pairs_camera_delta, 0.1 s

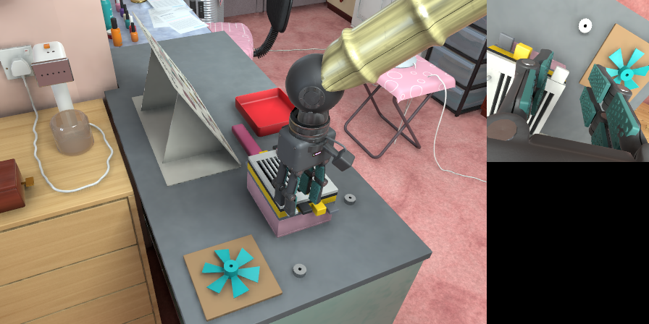R 100 60 770, -3 76 65, -84 33 -42, 45. Base. Camera 705, 2 -76 -65

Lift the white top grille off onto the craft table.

position x=-2 y=-7 z=+3 rotation rx=-0.2 ry=+7.6 rz=+6.5 | base forward=+0 left=+0 turn_left=+0.0
